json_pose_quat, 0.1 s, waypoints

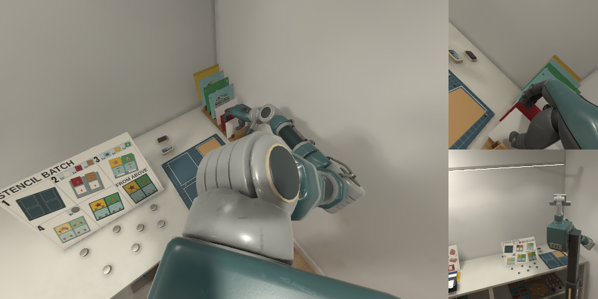R 158 -626 149, 30 -15 -94, 85 -41 33, 48, tips 15 17 124, 24 81 126, 6 80 125, -10 40 66, -22 39 59. Base. Head -77 57. Camera 64 -74 785, 13 -53 -84, -97 -23 0
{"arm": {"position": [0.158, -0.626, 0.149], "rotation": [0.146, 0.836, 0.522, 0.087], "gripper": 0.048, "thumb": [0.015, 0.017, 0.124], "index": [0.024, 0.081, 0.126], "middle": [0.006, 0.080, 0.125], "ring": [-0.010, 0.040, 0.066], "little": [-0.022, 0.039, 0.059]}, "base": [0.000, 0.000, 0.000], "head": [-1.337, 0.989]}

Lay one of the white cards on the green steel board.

{"arm": {"position": [0.146, -0.685, 0.162], "rotation": [0.179, 0.883, 0.425, 0.088], "gripper": 0.024, "thumb": [0.015, 0.029, 0.124], "index": [0.024, 0.065, 0.126], "middle": [0.006, 0.065, 0.125], "ring": [-0.010, 0.040, 0.065], "little": [-0.021, 0.039, 0.059]}, "head": [-1.343, 0.982]}
